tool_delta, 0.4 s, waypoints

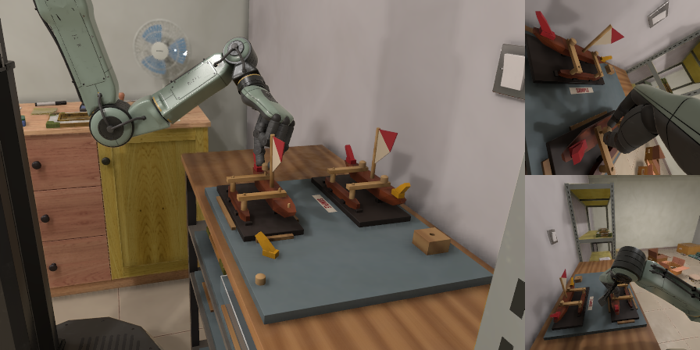R 21 337 960, -16 94 -31, 76 -9 -65, 3, tips 18 40 149, 21 70 151, 8 54 77, -13 51 69. Camera 1293, 1 36 93, 100 -3 0

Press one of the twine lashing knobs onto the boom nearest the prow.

R502501505500499500497t501504499i501494499m500499503r500499502
